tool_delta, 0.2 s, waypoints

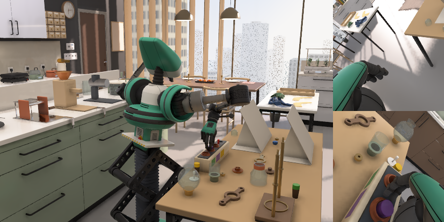R 249 586 1741, -2 100 0, -43 -1 -90, 46, tips 15 17 124, 24 77 125, 6 77 125, -10 41 62, -21 39 57. L -7 295 2385, 0 100 0, -82 0 -57, 96, tips 15 12 123, 21 -106 124, 4 -106 125, -13 -107 122, -28 -104 102. Base. Camera 1470, 0 21 98, 100 0 0

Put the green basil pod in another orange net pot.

R500500498499501500501t500500500m500500500r500500502l501500501 L499500501500500500500 B500500500
